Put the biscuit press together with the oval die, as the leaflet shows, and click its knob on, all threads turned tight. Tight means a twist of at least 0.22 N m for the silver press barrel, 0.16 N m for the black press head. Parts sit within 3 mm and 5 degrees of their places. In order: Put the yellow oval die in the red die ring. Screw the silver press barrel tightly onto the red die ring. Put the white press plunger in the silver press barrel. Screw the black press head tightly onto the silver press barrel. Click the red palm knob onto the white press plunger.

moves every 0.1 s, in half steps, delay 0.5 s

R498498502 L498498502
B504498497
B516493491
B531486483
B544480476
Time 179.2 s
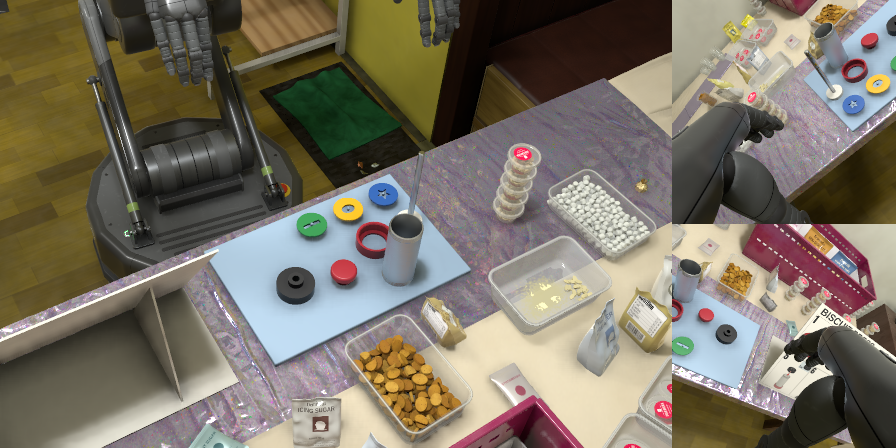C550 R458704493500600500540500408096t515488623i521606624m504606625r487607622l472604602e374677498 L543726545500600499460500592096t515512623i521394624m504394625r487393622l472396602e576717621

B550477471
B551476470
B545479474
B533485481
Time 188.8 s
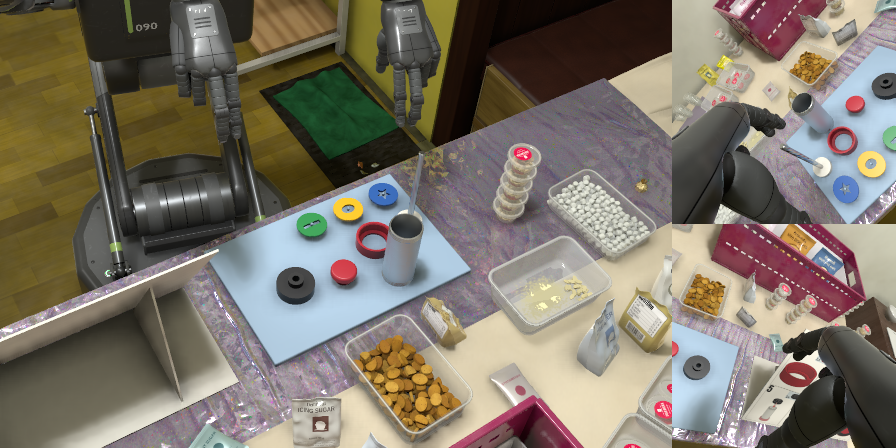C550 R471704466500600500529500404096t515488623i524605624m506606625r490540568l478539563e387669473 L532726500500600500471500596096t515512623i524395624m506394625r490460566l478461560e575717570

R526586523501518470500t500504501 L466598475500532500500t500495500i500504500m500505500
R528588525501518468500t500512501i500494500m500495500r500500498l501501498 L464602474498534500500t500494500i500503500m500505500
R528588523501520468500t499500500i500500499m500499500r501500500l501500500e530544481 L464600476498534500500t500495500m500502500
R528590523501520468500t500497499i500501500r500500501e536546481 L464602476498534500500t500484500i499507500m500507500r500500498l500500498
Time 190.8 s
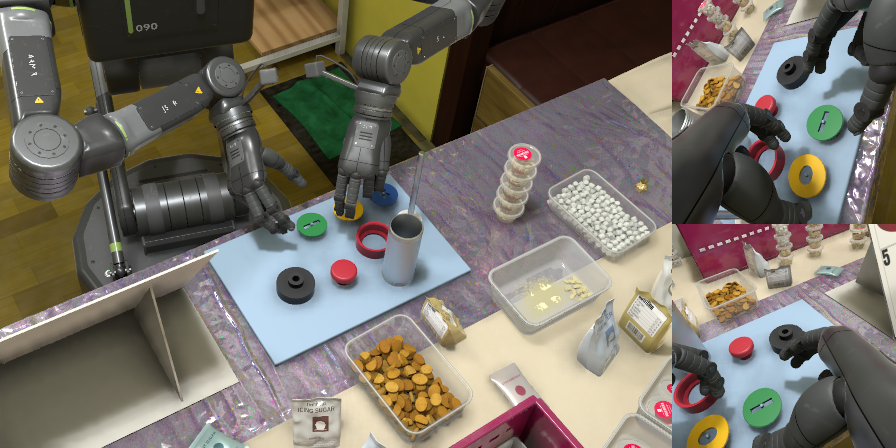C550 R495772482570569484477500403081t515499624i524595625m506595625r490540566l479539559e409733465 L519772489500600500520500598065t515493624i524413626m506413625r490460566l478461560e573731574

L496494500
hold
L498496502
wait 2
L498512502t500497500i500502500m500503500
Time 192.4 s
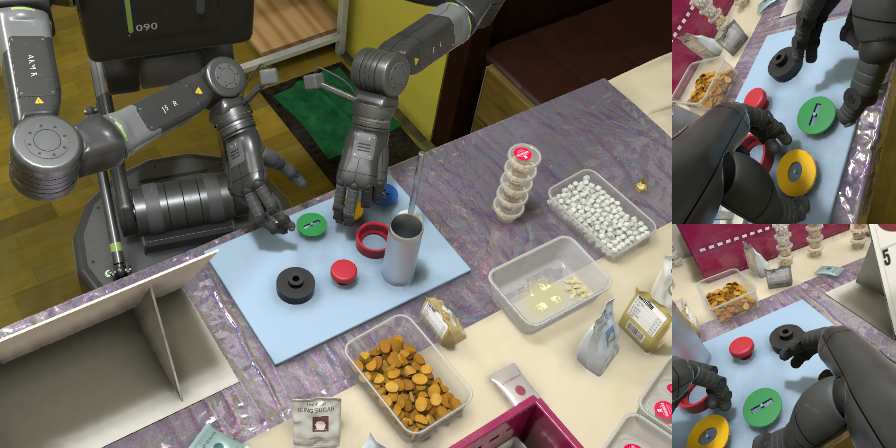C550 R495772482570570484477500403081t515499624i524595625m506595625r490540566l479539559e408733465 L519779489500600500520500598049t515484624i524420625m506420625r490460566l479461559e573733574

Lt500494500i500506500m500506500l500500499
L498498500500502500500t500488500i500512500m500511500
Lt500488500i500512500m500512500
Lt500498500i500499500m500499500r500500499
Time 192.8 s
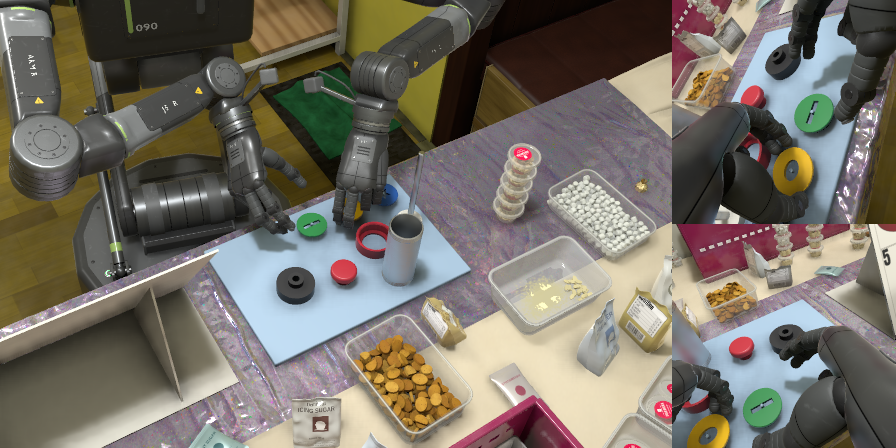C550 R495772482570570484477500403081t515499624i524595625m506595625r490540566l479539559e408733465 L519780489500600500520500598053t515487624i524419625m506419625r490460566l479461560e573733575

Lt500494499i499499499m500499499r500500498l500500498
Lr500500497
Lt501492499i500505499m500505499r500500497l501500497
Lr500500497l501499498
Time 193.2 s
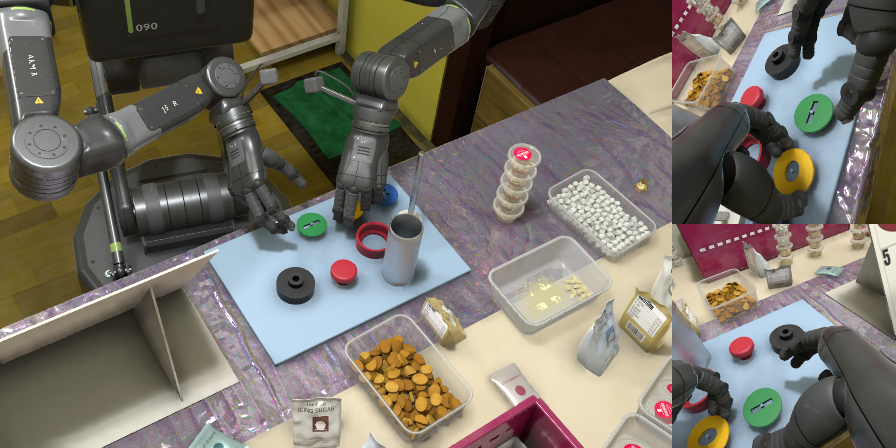C550 R495772482570570484477500403081t515499624i524595625m506595625r490540566l479539559e408733465 L519779489500600500521500598040t515482625i524427626m506427626r490460566l479461559e573733575

Li500506500l501499498
Li499504500r500499498
L498494502l500500499
L498480502t500495499r500499498l500500499
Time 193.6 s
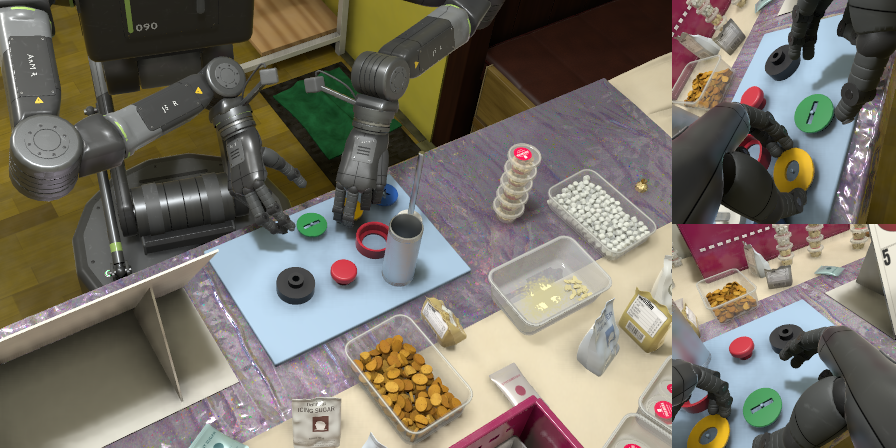C550 R495772482570570484477500403081t515499624i524595625m506595625r490540566l479539559e408733465 L519779489500600500521500598041t515480624i523424625m506425625r490460564l479461557e573733575

R498498502 L500460500500494500500t500494499i500503499m500503499l500499498
L502442496500482500500t500493499m500504499r500499498
L503434494500470500500t500492499i500502500m500505499r499499498l500499498
L503434492500464498500t501491498i500502500r499499498
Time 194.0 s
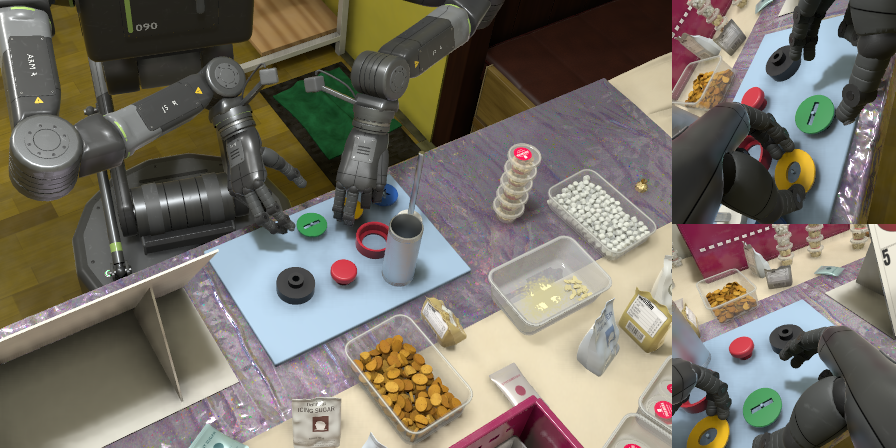C550 R495772482570570484477500403081t515499624i524595625m506595625r490540566l479539559e408733465 L519779489500600500521500598034t516477624i523428625m506427625r490459561l479460555e573733574

L505436490500460498500m500506498r500499498l500499498
L503438490500460500500r500499498
L503436490500460500500r500499498
L503434490500460498500
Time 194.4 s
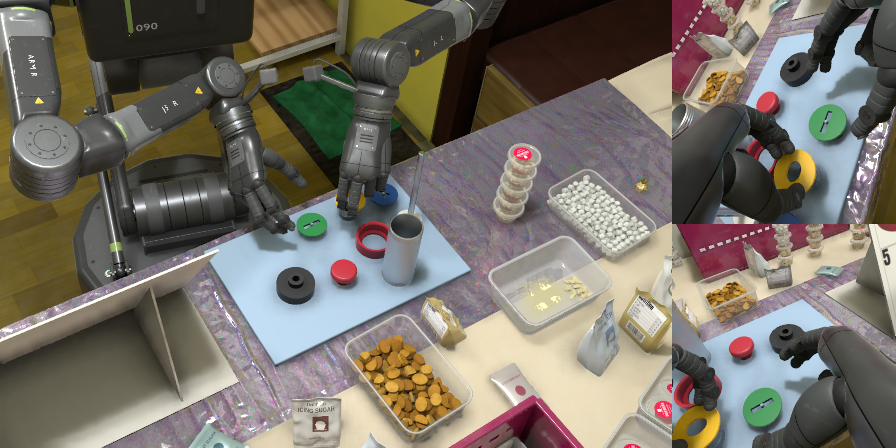C550 R495772482570570484477500403081t515499624i524595625m506595625r490540566l479539559e408733465 L520769488499600500510500599032t515475624i523431624m506426625r490458559l479459553e573732572

L505434488500460498500e489486431
L505436488500460498500e490468435
L505438490502460500500e492450441
L505442490502460500500e493442449
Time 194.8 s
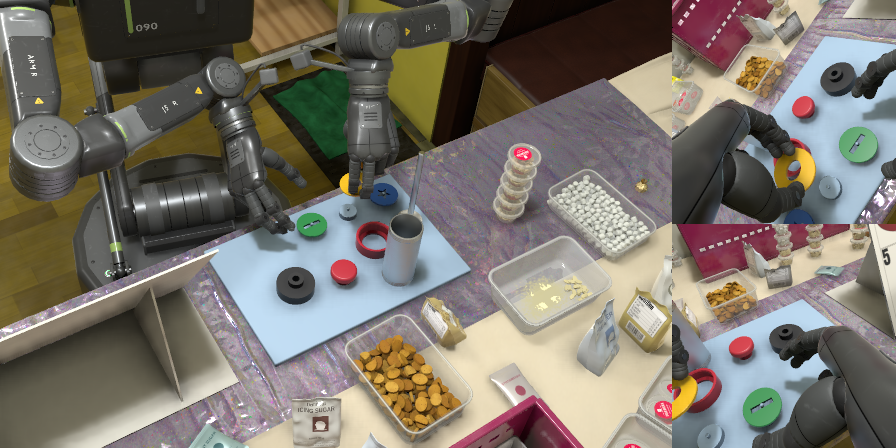C550 R495772482570570484477500403081t515499624i524595625m506595625r490540566l479539559e409733465 L521757486499600500482500598031t516474624i523432624m507425626r490457557l478458551e572733562

L505452490500460498500e492440457
L505462490500460498500e490442463
L505476490500460498500e491442471
L503490490500460500500e490438479
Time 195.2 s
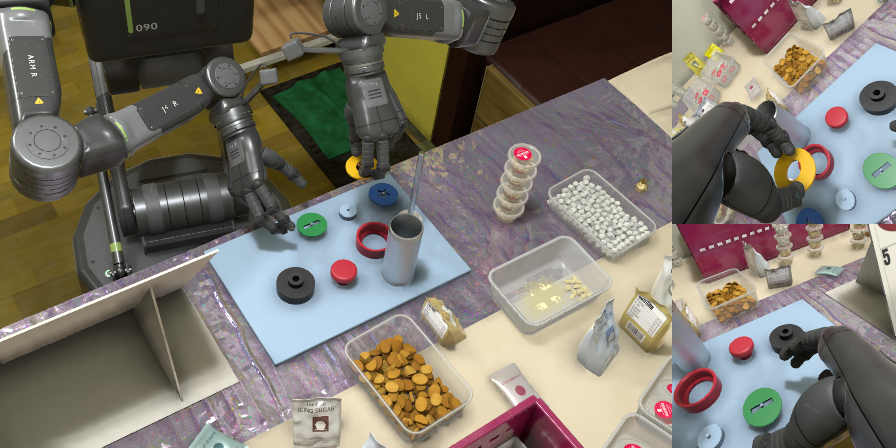C550 R495772482570570484477500403081t515499624i524595625m506595625r490540566l479539559e409733465 L522743484499600500452500588031t516474624i523432624m507425626r490457556l478458551e570727548

L505502490500458500500e491440485
L505514490500460500500e489452485
L505528490500460498500e488464481
L505540490500460498500e488478479
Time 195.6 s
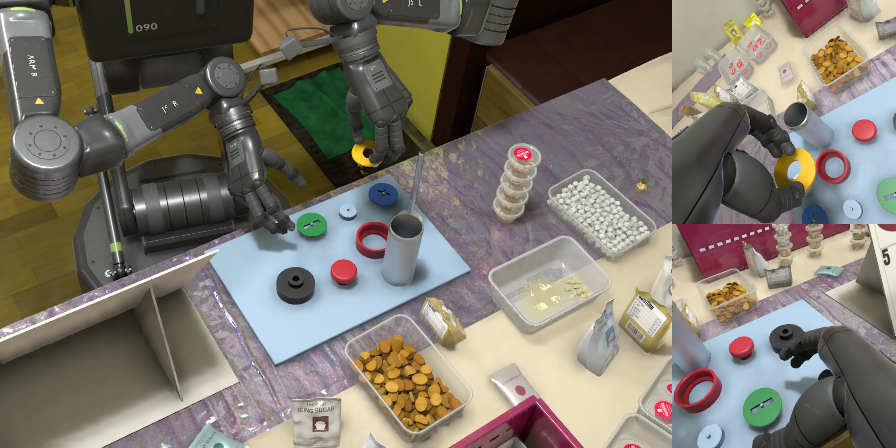C550 R495772482570570484477500403081t515499624i524595625m506595625r490540566l479539559e409733465 L524737481500600500429500571031t516474624i523432624m507425626r490457556l478458551e568715541

R498498500 L503550490500460500500e486484477
L503556490500460500500e486484477
L505558490500460500500e481486472
L505556490500460498500e479484470
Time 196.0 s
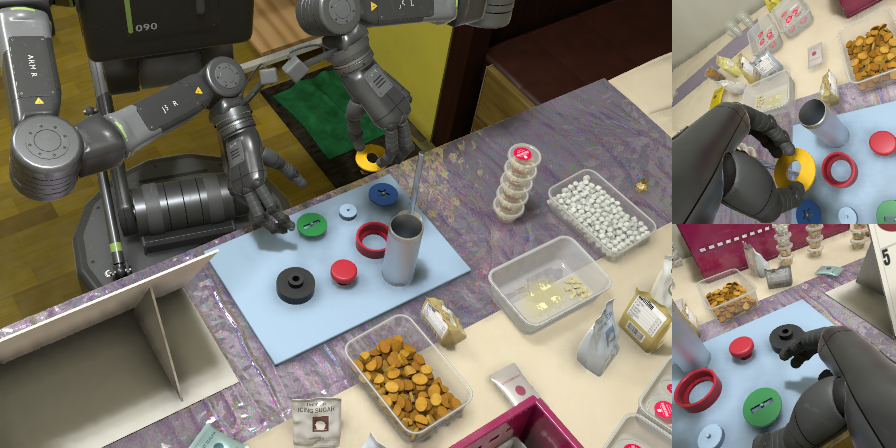C550 R495772482570570484477500403081t515499624i524595625m506595625r490540566l479539559e409733465 L526741479500600500412500548031t516474624i523432624m507425626r490457556l478458551e566705537

L505558490500460498500e479484470
L505558490498460500500e473482467
L505558490498460500500e473486467
L505556490500460500500e471488465
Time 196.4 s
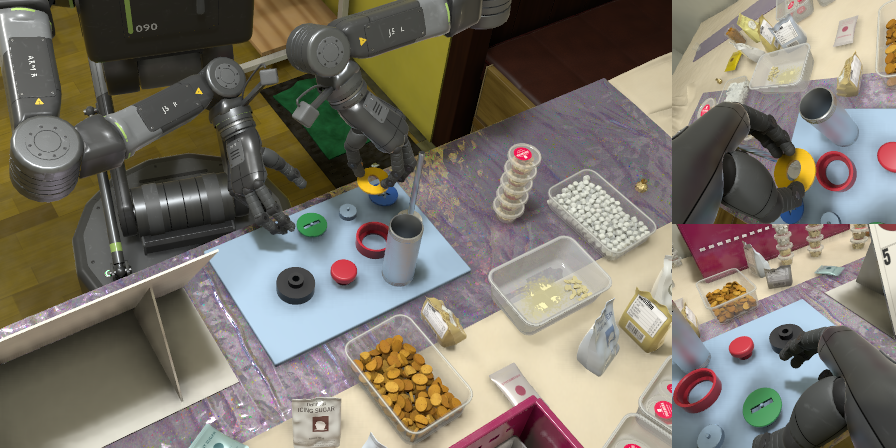C550 R495772482570570484477500403081t515499624i524595625m506595625r490540566l479539559e409733465 L527751477500600500403500525031t516474624i523432624m507425626r490457556l478458551e563702532

L505554492500466500500e473496467
L503550494500476500500
L500536498500488500500
hold
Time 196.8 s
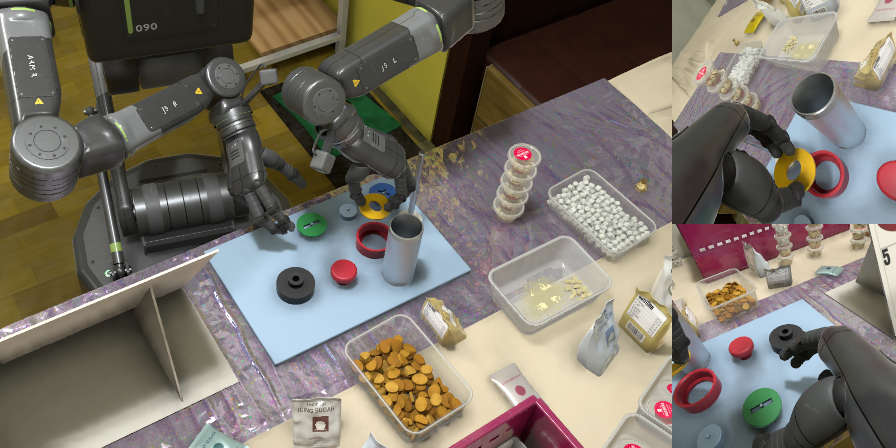C550 R495772481570570484477500403081t515499624i524595625m506595625r490540566l479539559e409733465 L528764475500600500400500497031t516474624i523432624m507425626r490457556l478458551e558698526

hold
hold
hold
L498504500
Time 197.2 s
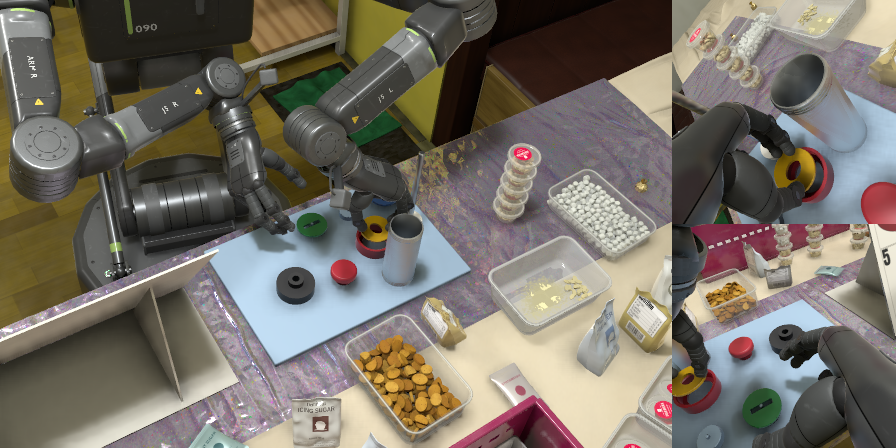C550 R495772481570570484477500403081t515499624i524595625m506595625r490540566l479539559e409733465 L529774473500600501402500479031t516474624i523432624m507425626r490457556l478458551e554700521

L498508500
L498508500500498500500
hold
hold
L498496502
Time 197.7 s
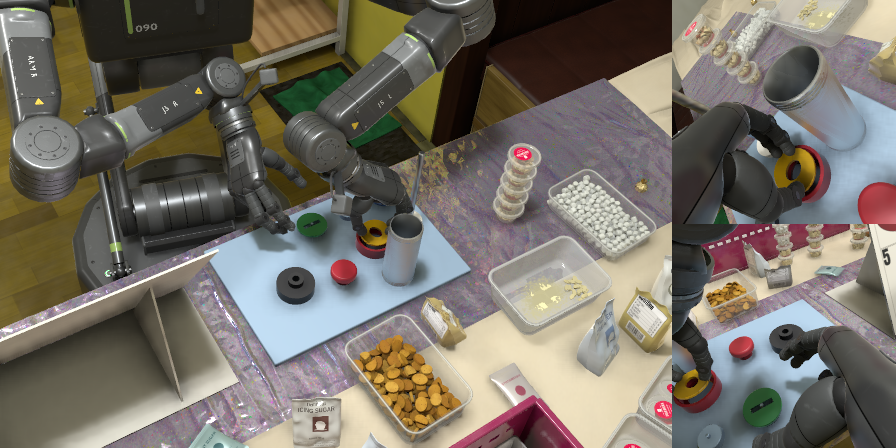C550 R495772482570570484477500403081t515499624i524595625m506595625r490540566l479539559e409733465 L529775473500600500402500479031t516474624i523432624m507425626r490457556l478458551e554700520

hold
Lt500494499i500499500m500506498
L498498502500502500500t500502500i500494501m500501499r500500503l500501501
Lt499510501i500489501m500496500r500503505l500501504
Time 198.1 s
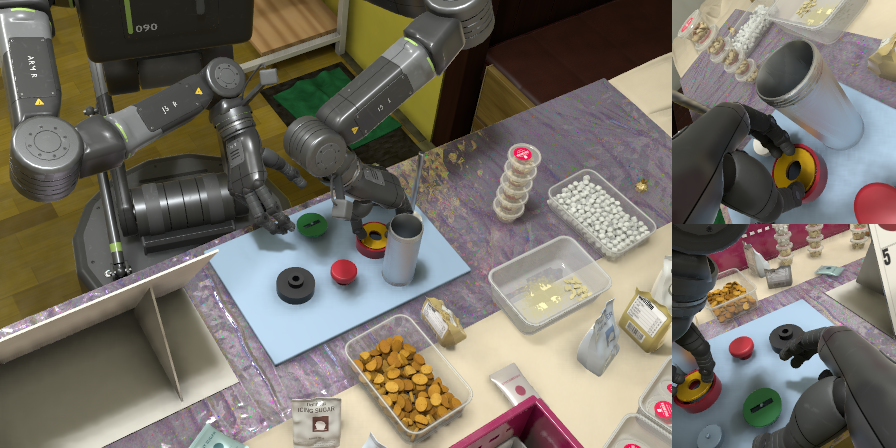C550 R495772482570570484477500403081t515499624i524595625m506595625r490540566l479539559e409733465 L529776473500600500402500478031t516474624i523432624m507425626r490457556l478458551e554701520

Lt499512501i500489501m500494500r500502505l501502505
L498496500l500501504
Lt500505500r500500502
Lr500500502l500500502
R502498500 L498492502t500501500i500499500m500499500r500500502
R522496496e509520509 L498466502498506500500t500507500i500493500m500494500r500500502l500500502
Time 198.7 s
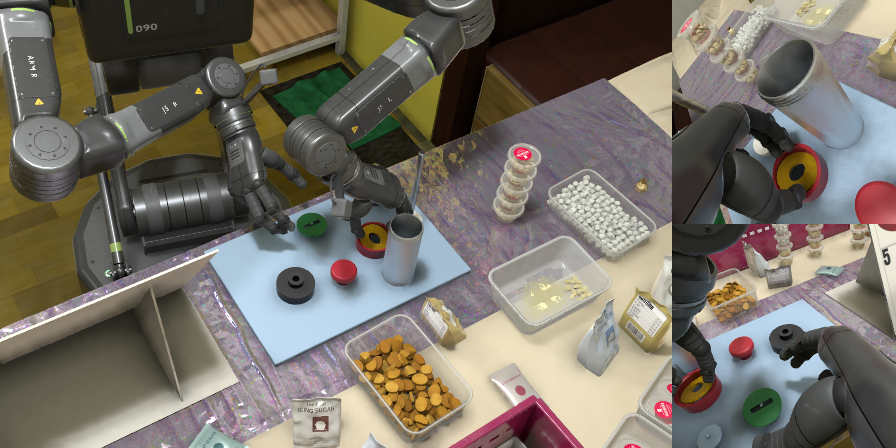C550 R495772482570570484477500403081t515499624i524595625m506595625r490540566l479539559e409733465 L529776473499600501402500479044t515482624i523423625m507422625r490459561l478459555e554701520

R545494490e518542518 L498436502498510500500t500508500i500491500m500492500r500500502
R562496486e530546525 L500408502500514498500t500507500r500500502e502440522
R568498485e537540528 L500396500502516498500l501501501e495424526
R572496483e541540532 L503388492500520500500e495424530
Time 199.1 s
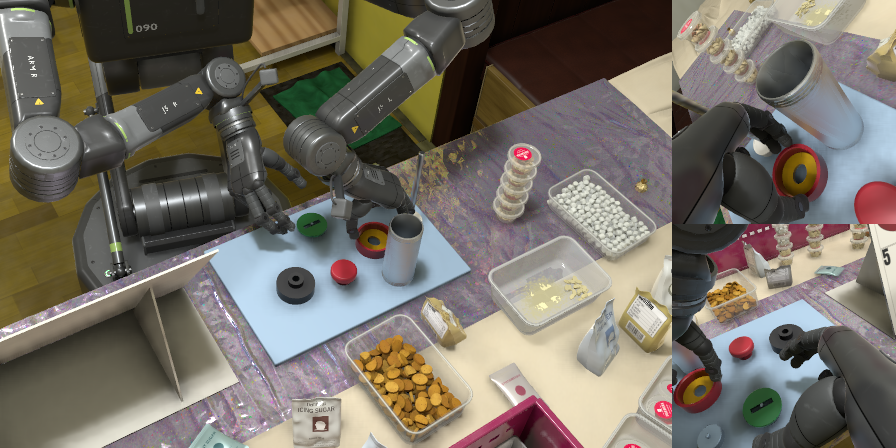C550 R496772481570570484477500403081t515499624i524595625m506595625r490540566l479539559e409733465 L529776473499600501402500479052t515487625i523420626m507419625r490459563l478460557e554701520

R570498485e541542536 L510396481500522500500e491430529
R558504488e535530530 L527424452500520500500e488454515
R541508490 L539460432500518500500e488482497
R521508494 L539494434500516500500
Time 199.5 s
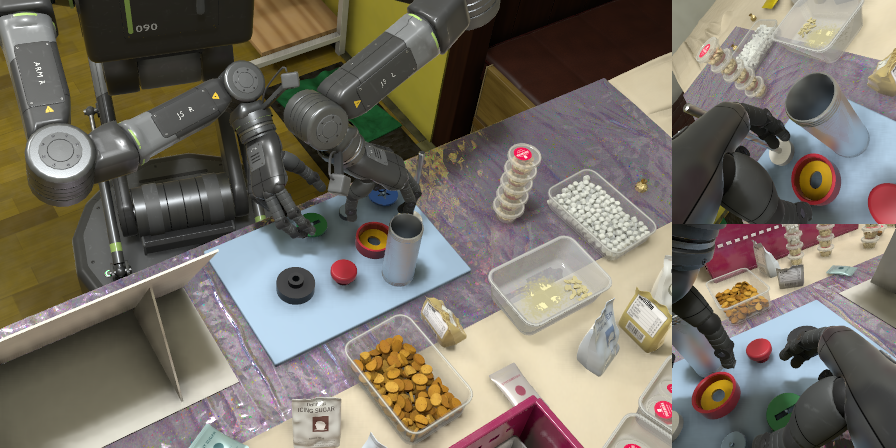C550 R507771479570570484477500403081t515499624i524595625m506595625r490540566l479539559e414741469 L529760473500600500401500488068t515494625i523411626m507412625r490459565l478460559e555690525

L527512454500514498500
L512514479
R498496502
L498498502498500500500
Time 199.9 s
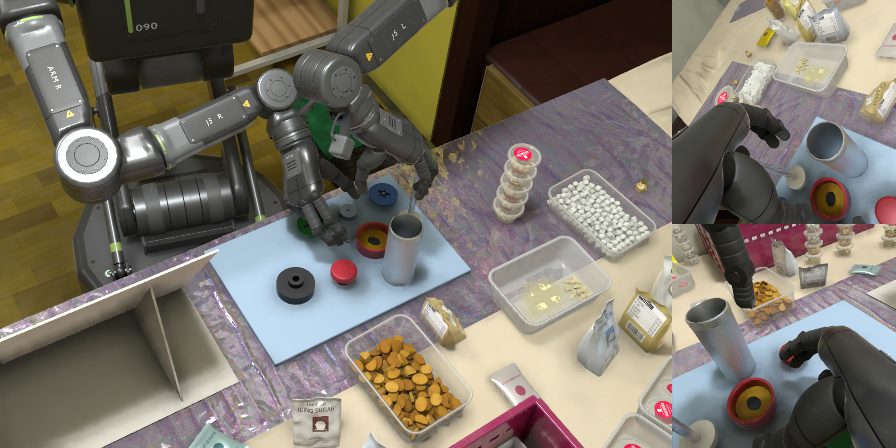C550 R520773476570570484477500403081t515499624i524595625m506595625r490540566l479539559e421747475 L536745463499600500400499503069t515495625i523411626m507412625r490459566l479461559e553680528

hold
hold
R512512497t500502500i500499500 L498518502t500496500i500504500m500504500
R527526495t500511501i500496501m500495500r500500499l500500499 L498538502
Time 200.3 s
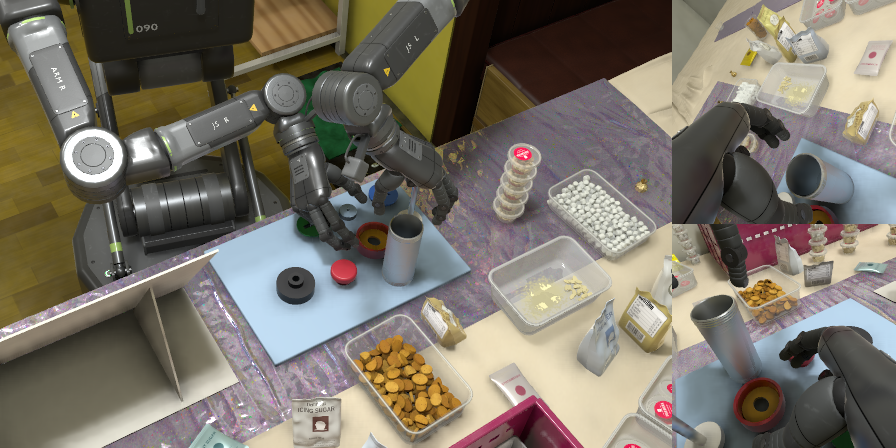C550 R520773476570570484477500403081t515499624i524595625m506595625r490540566l479539559e422747476 L538747458500600501400500508069t515495625i523411626m507412625r490459566l479461559e553682526

R535534493t500503500i500498500m500498500r500500499l500500501 L500548502t501500500i500499500m499500500
R531528493t500507500i500497500m500497500l500501500e520520524 L500540500t501491500i500504500m500504500r500500499l500500499
R523522494t501518499i499491500m500491499r500500498l500501498e514524523 L498530502t500499500i500502500m500501500r500500501l500500501
R516516498t500498500i500499500m500499500r500500501l501500500e510522519 L496520502t500494500i500504500m500504500r500500499l500500499
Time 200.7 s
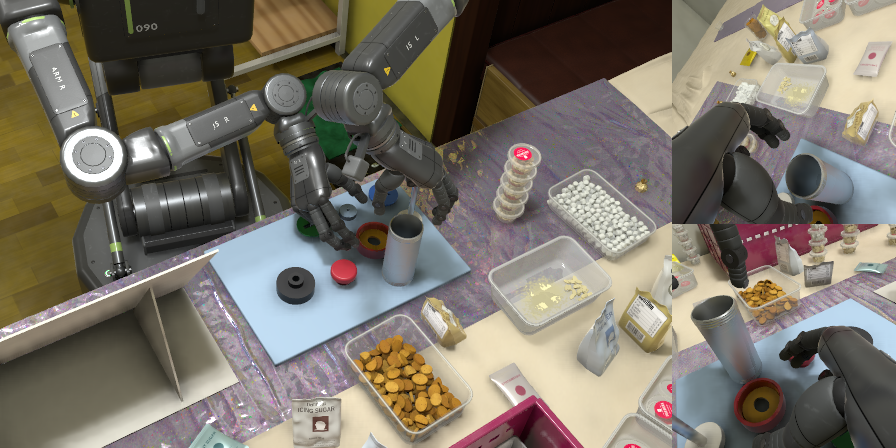C550 R522775475570570484477500403080t515500624i524594626m506595625r490540566l479539559e423747476 L538749459500600500400500508065t515493625i523413626m507413625r490459566l479461559e553683526

Rr500500501l500499501e507512511 L496510502t499503500i501500500m500499500r500500501l500500501
R502502500t499488499l500500501 Li500499500
Rt500495500m500503501 Li500499500
R498500500t500499500m500503501
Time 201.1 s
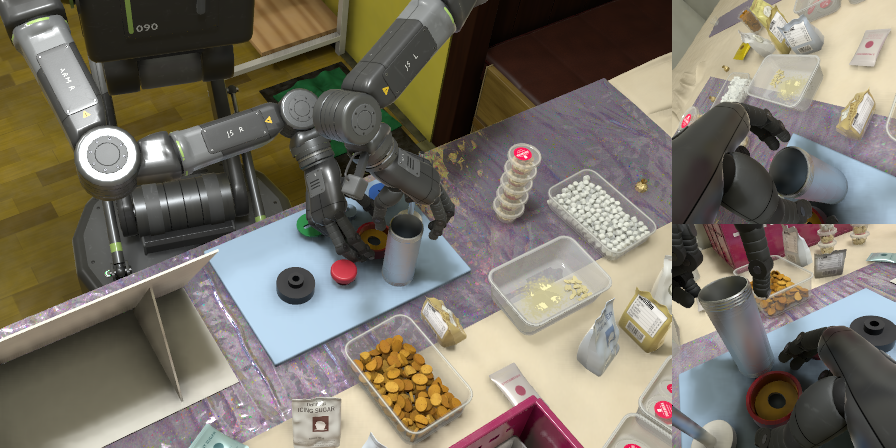C550 R528781474570570484477500403059t515513625i523587626m506587625r490540565l479540558e426751481 L538758459500600500400500508057t515488625i523416626m506416625r490460566l479461559e553687525

Rm500504500
Rt500506500i500496500m500494500 Lt500496500i500505500m500506500
Rt500511500i500491500m500488500 L498498500500502500500t500490500i500511500m500511500
Rt500511500i500490500 Lt500489500i500512500m500511500
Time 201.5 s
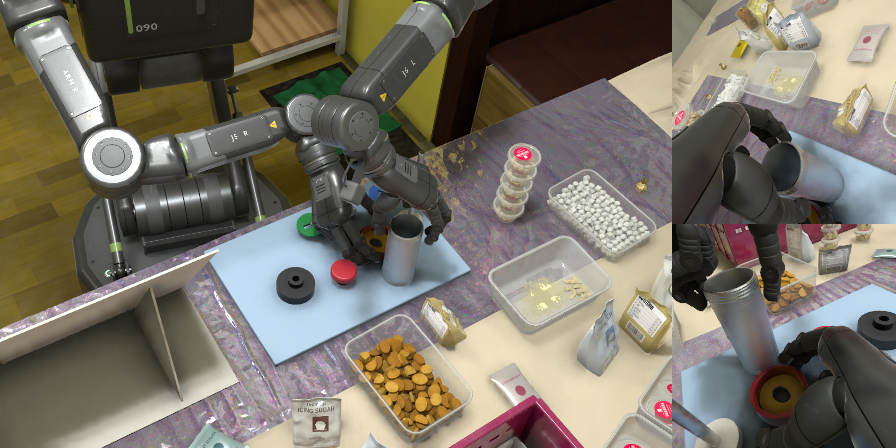C550 R529781474570569483477499403073t515502625i524591626m507589625r490540566l478539559e427752482 L538759459500600500400500508060t515491625i524416626m506416625r490460566l478461560e553688524

Rt500510500i500490500m499490500 Lt500495500i500505500m500505500
Rt500505500i500499500m499497500 Lt501495499i500503499m500503499r500500499l500500499
Rt501520498i499494499m499491498r500500498l500500498 Lt502480496i499509498m500509497r500500497l500500498
Rt503534493i499487498m499484496r500500497 Lt503466490i498516496m499515495l501500497
Rt503537491i498483497m499481495l501500497 L498496502t503463489i498518496m499517495r500500497
Rt503537490i498480497m498478494r500500497 Lt503463488i498521495m499519494r500500497l501499497
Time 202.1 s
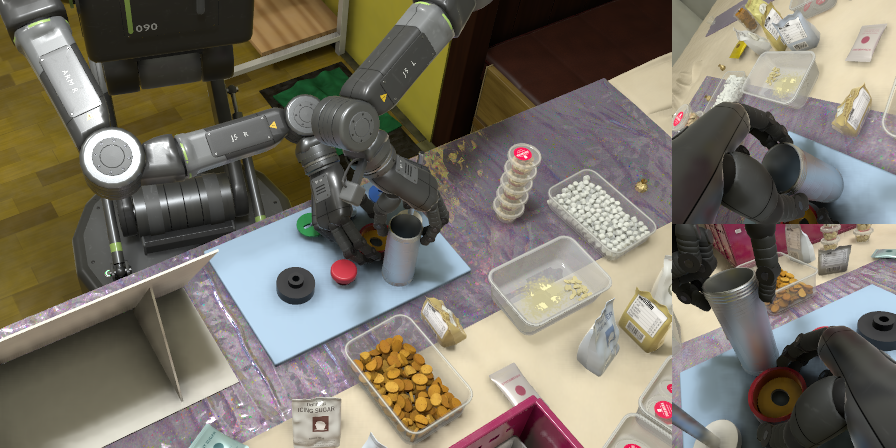C550 R529781473570569483477499403058t515510625i524583626m507583626r490540566l478539559e427752482 L538759458500600500400500509046t515485625i524424626m506424626r490460566l478461560e554688524

Ri498479497r500500497l501501498 Lr500500497
Rl501501498 L502490502t502465489i498520495r500500497l500500498
Rr500500497l500500498 L510480505500502500500t502467490i498519496m500517495r500500497l500500498
Rl500500498 L513456507500506500500t501471492i498517497m501516496l500500498e508478523
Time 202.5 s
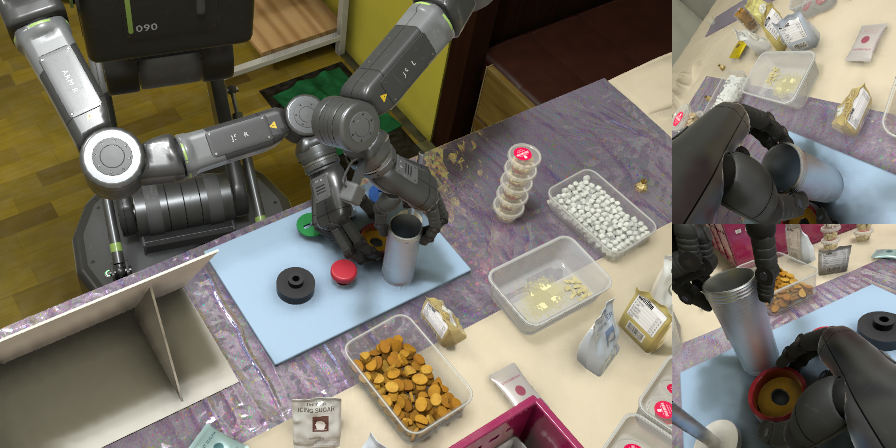C550 R529781473570569483477499403055t515513625i524583625m507583625r490540563l478540557e427752482 L538759459500600500400500509043t515482624i524424625m506425625r490460563l479461557e554688524

R498502504 L511426507500510500500t501474493i498515497m501514496r500499497l500499498e507468529
Ri499480497m499479495r500501498l500501498 L494412518500512500500t501476494i498514497m500513496l500499498e507462535
Rt503535491 L472422537500514500500t501478496i498512498m500511497l500499498e506464537
L452460556500516498500t501480496i498511498r499499499
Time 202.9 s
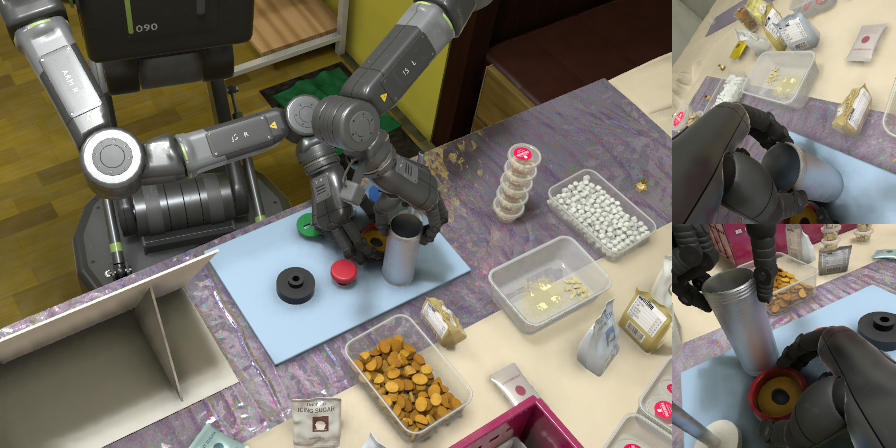C550 R529781473570569483477499403054t515513624i523582625m506583625r490540561l479540555e427752482 L539758459500600500400500509043t515482624i524425625m505425625r490460560l479460555e554687525

Rt502534491i498481497r499501498l500501499 L445506563500516498500l500499499
L452542554500514500500t502478496r500499499
L470554535502510502500t502474494i499513497m500513496r500498499
Rt502534492i498482497m499480495r500502499 L486542517502506500500t503470493i498515497m500514496
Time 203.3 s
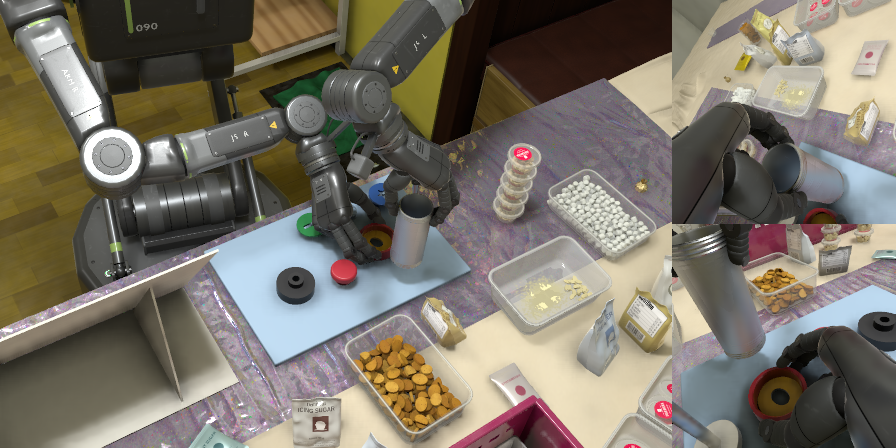C550 R529781473570569483477499403054t515513624i524582625m507583625r490541558l479541552e427752482 L539743463499600500401499517043t514483624i524425626m506425625r490459557l478459552e556680532

Lt503469492i498516497m500515496
L496502502
Ri499482498 Lm499515495
Lt503470492i498515496
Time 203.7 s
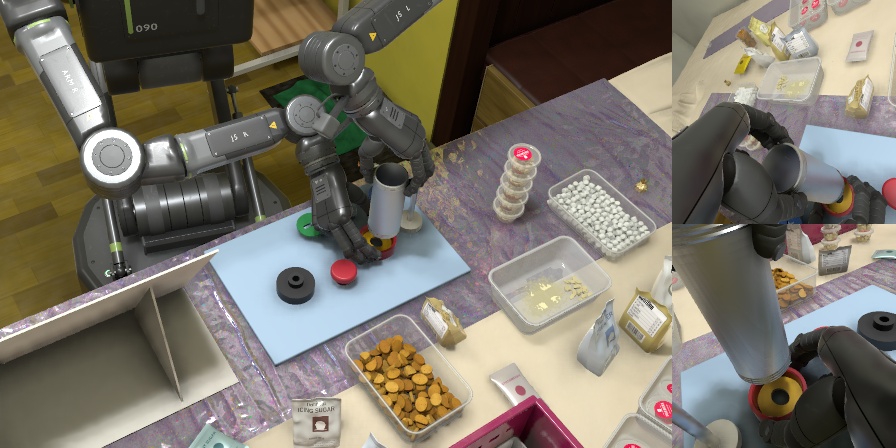C550 R529781473570569483477499403055t515513624i524582625m507583625r490541556l478542551e427752482 L530747472500600500403500526044t514484624i524425626m506425625r490458556l478458551e558681535

L498498500t502472494i498514497m500513496
L502506496t502473494
L505514494t502474494i499513497
L504518496t502475494m500512496
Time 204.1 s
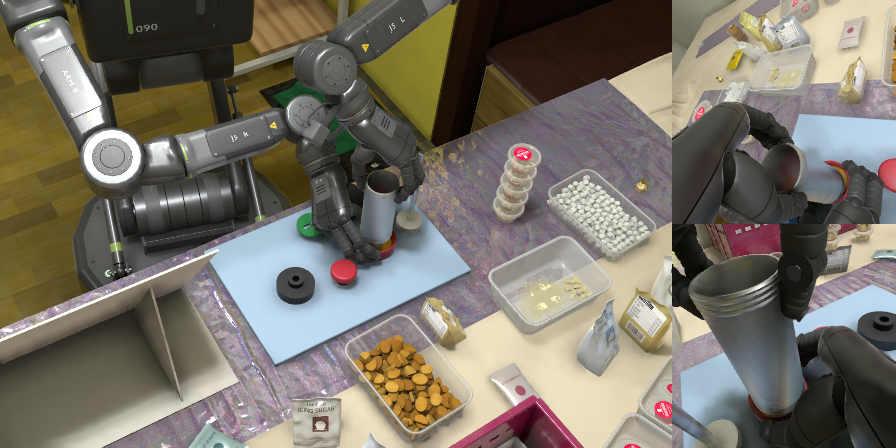C550 R529781473570569483477499403055t515513624i523582625m507582625r490543556l478542551e427752482 L529751474500600500404500528043t515483624i524425626m506425626r490457556l478458551e558683534

L500514498t502476495i499512498m500511497
L498508502
Lt502472493i498514497m500514496
Lt503470492i498516496
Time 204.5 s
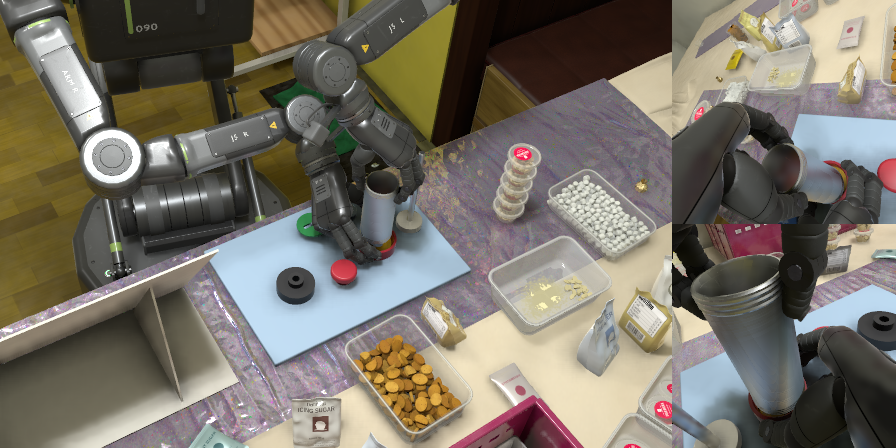C550 R529781473570569483477499403055t515513624i524582625m507583625r490543556l478542551e427752482 L530753473500600501404500528043t515484624i524426626m506426625r490457556l478458551e558684534

L498508502t503469492m499516495
Lt503468491i497517496
L498504502
L496500504e496496498
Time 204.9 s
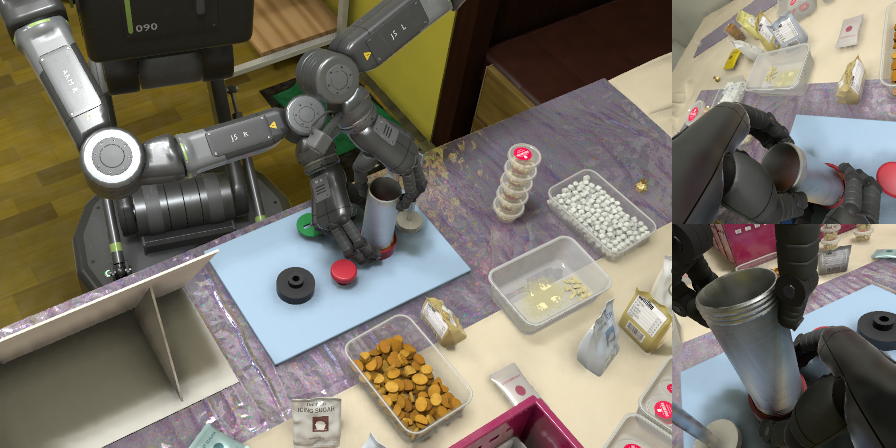C550 R529781473570569483477499403055t515513624i524582626m507583625r490543556l478542551e427752482 L530754472500600500404500528043t515483624i524425626m507425625r490457556l478458551e559684534

L496500504500518500500e503496510
L496500502500550500500t503469492
L498500504500574500500t503470492i498516496m501515495
L498498502500586500500t502472493i499515497e543520575
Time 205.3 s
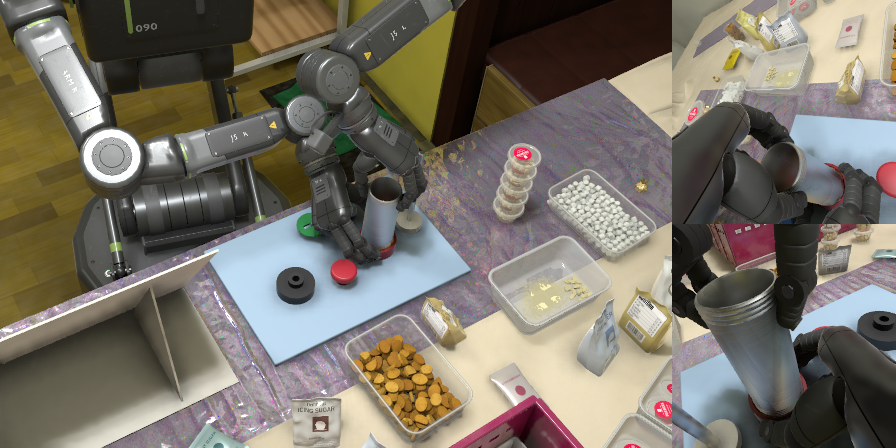C550 R529781473570569483477499403055t515513624i524582626m507583625r490543556l478542551e427753482 L531754472500600500404500528043t515483624i524425625m506425625r490457556l478458551e559684533

L498496502498550500500t502473494i499514497m500513496
R498502502 L498496502498488500500t502474494m500513496
R498502502 L498496500500436500500t502476495i498513498
L496496500500416498500m500512497e455482425
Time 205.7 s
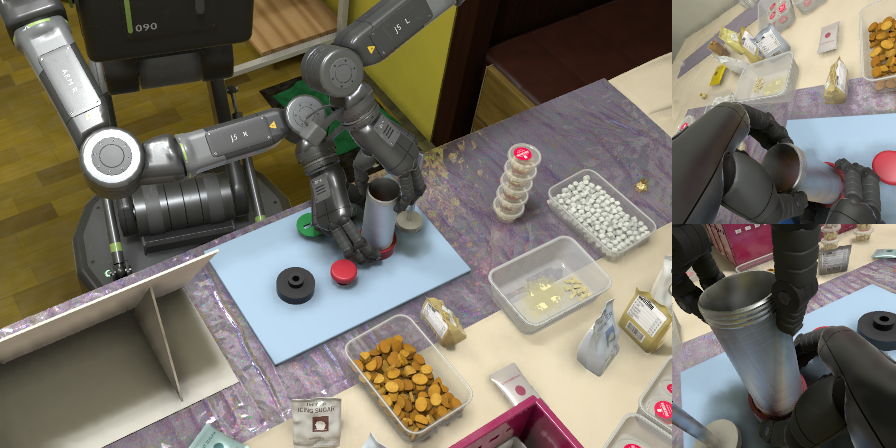C550 R529781473570569483477499403055t515513624i524582626m507582625r490543556l478542551e427752482 L530755472500600501416500554043t515483624i523425625m506425625r490457556l478458551e562685540

L498496500500432498500i498512498
L498498502500462498500
Rt503534492m499481496 L500502502500488500500
hold
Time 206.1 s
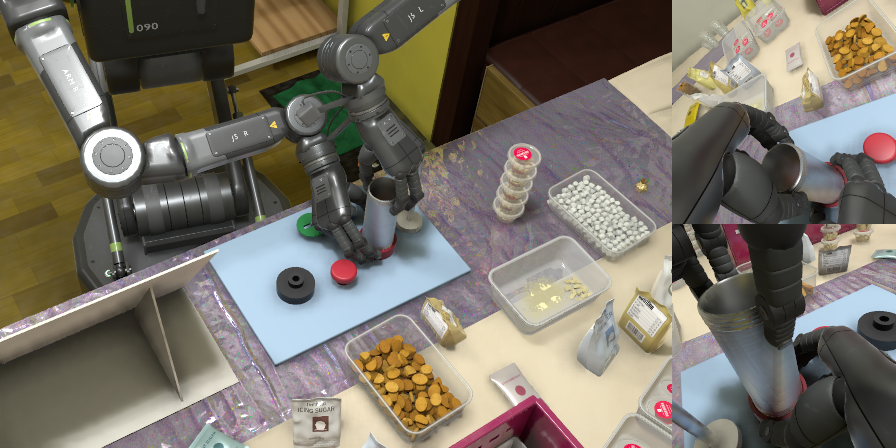C550 R529781473570569483477499403055t515513624i524582626m507582625r490543556l478542551e427752482 L530755473500600500417500556043t515484624i524425625m506425625r490457556l478458551e563686541

L498502502t502474494i498513497m500513496
hold
hold
Lt502472494i498514497m500514496
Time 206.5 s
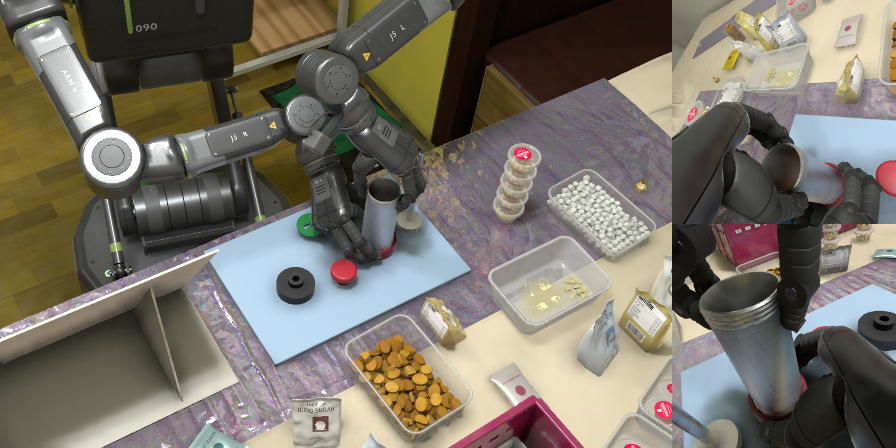C550 R529781473570569483477499403055t515513624i524582626m507582625r490543556l478542551e427752482 L530755473500600500404500527043t515484624i524425626m506425625r490457556l478458551e558684533

Lt502471493i498515497
L498498500500508500500
L498498500500542500500m500514495
L498500502500580500500e542516566
L498500502500604502500
L498500502500610502500e550530601
